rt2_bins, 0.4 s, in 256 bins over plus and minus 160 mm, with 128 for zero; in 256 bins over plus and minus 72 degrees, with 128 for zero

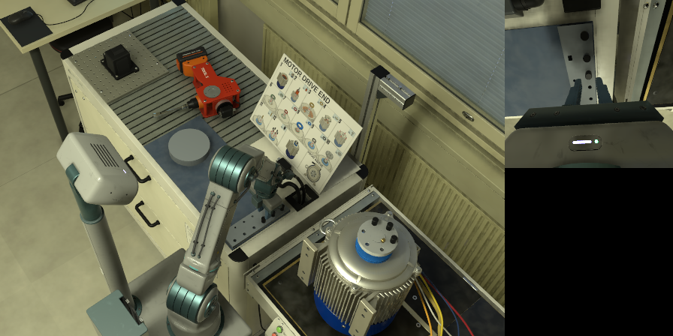R 459 171 79, 0 0 -100, -1 -100 0, 27. Base. Camera -273 -620 1798, 38 45 -81, 78 -63 2

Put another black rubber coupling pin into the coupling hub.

0 127 129 105 128 128 128 193 128 128 128
